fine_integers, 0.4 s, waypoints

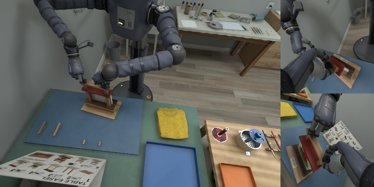R 537 -57 295, 0 -1 -100, 72 69 -1, 21, tips 15 29 124, 23 64 125, 6 66 125, -10 43 56, -22 42 51. L 517 80 294, 0 0 -100, 33 95 0, 21, tips 16 -29 124, 24 -65 125, 6 -65 125, -10 -43 56, -22 -42 51. Base. Camera 920 458 922, -57 -22 -80, -43 90 6
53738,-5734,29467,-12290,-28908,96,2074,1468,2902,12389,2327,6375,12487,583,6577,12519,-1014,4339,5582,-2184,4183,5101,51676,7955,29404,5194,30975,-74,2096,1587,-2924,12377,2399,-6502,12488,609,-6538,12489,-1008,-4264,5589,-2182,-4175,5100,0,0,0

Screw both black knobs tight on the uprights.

53926,-5694,29450,-22105,-22344,21,567,1653,5065,11631,2226,5623,12186,601,5327,11969,-1038,4283,5598,-2123,4113,5123,51678,7932,29391,16217,26855,6,620,1632,-5415,11480,2210,-5329,12126,560,-5288,11937,-1020,-4287,5560,-2118,-4103,5124,1,0,-2
